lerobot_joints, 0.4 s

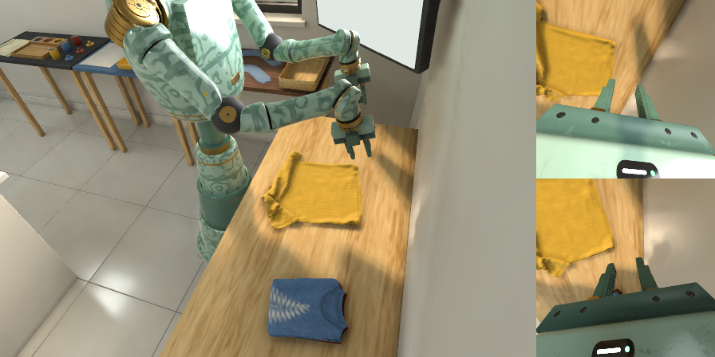R joints 47 12 -45 64 63 -91 -40, 575 -122 326, 28 14 -95, 94 13 30, 36. L joints 27 -2 -13 82 40 -112 150, 521 148 322, 28 -5 -96, 95 18 27, 36. Torso joints 620. Base. Camera 634 -915 1015, -30 64 -71, 94 34 -9
{"right_j1.pos": 47.0, "right_j2.pos": 12.4, "right_j3.pos": -45.1, "right_j4.pos": 64.0, "right_j5.pos": 63.5, "right_j6.pos": -90.6, "right_j7.pos": -39.8, "right_grip.pos": 33, "left_j1.pos": 27.2, "left_j2.pos": -2.0, "left_j3.pos": -13.1, "left_j4.pos": 82.0, "left_j5.pos": 40.1, "left_j6.pos": -112.5, "left_j7.pos": 150.3, "left_grip.pos": 33, "t1.pos": 619.6, "forward.pos": 0.0, "left.pos": 0.0, "turn_left.pos": 0.0}

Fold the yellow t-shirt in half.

{"right_j1.pos": 47.0, "right_j2.pos": 12.4, "right_j3.pos": -45.1, "right_j4.pos": 64.1, "right_j5.pos": 63.4, "right_j6.pos": -90.6, "right_j7.pos": -39.7, "right_grip.pos": 33, "left_j1.pos": 27.3, "left_j2.pos": -1.8, "left_j3.pos": -13.2, "left_j4.pos": 82.1, "left_j5.pos": 40.3, "left_j6.pos": -112.5, "left_j7.pos": 150.4, "left_grip.pos": 33, "t1.pos": 614.8, "forward.pos": 0.1, "left.pos": 0.0, "turn_left.pos": 0.0}
